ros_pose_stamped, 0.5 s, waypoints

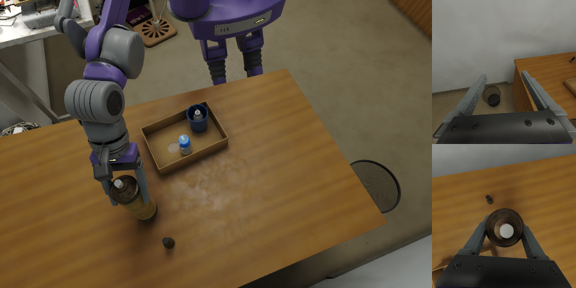R 601 -526 161, 42 -12 -90, -28 -96 0, 58. L 349 256 401, 87 -14 -47, -12 -99 6, 80. Camera 820 -400 733, -43 15 -89, 35 94 -1
right_pose: {position: {x: 0.6011, y: -0.5259, z: 0.1608}, orientation: {x: 0.965, y: -0.138, z: 0.222, w: 0.031}}
right_gripper: {position: 0.0583}
left_pose: {position: {x: 0.3494, y: 0.2564, z: 0.4009}, orientation: {x: 0.856, y: -0.039, z: 0.512, w: 0.056}}
left_gripper: {position: 0.0800}

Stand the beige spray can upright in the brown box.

right_pose: {position: {x: 0.5502, y: -0.4974, z: 0.2460}, orientation: {x: 0.965, y: -0.138, z: 0.223, w: 0.031}}
right_gripper: {position: 0.0483}
left_pose: {position: {x: 0.3487, y: 0.2571, z: 0.4009}, orientation: {x: 0.856, y: -0.038, z: 0.513, w: 0.057}}
